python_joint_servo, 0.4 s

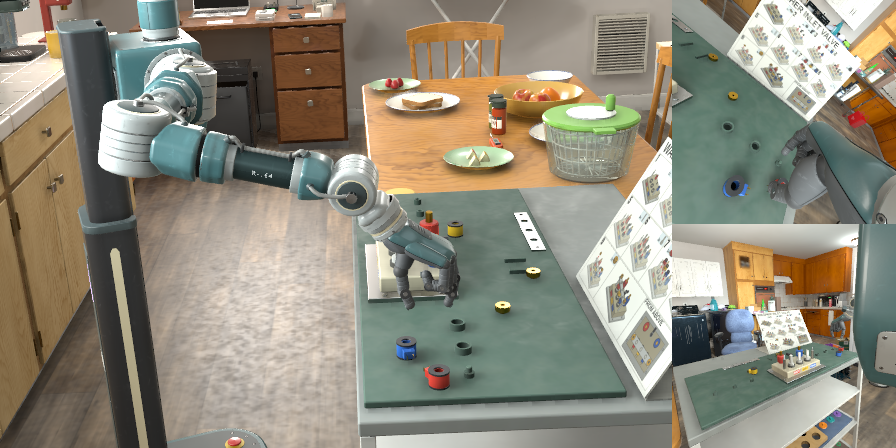R joints 82 117 -96 94 98 -40 -8, 307 -642 924, 1 1 -100, 95 -31 0, 27, tips 15 18 124, 15 75 126, 7 44 74, -10 40 66, -22 39 60. Torso joints 676. Base. Camera -216 -1800 1548, 29 88 -36, 94 -33 -5
arm.servo_j([1.434, 2.043, -1.676, 1.640, 1.712, -0.694, -0.143])
arm.gripper.move(0.027)
arm.move_thumb(0.015, 0.018, 0.124)
arm.move_index(0.015, 0.075, 0.126)
arm.move_middle(0.007, 0.044, 0.074)
arm.move_ring(-0.010, 0.040, 0.066)
arm.move_little(-0.022, 0.039, 0.060)
torso.move(0.676)
base.move(0.000, 0.000, 0.000)

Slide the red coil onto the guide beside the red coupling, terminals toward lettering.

arm.servo_j([1.511, 1.960, -1.866, 1.398, 1.866, -0.602, -0.334])
arm.gripper.move(0.026)
arm.move_middle(0.007, 0.043, 0.073)
arm.move_ring(-0.010, 0.040, 0.065)
arm.move_little(-0.021, 0.039, 0.060)
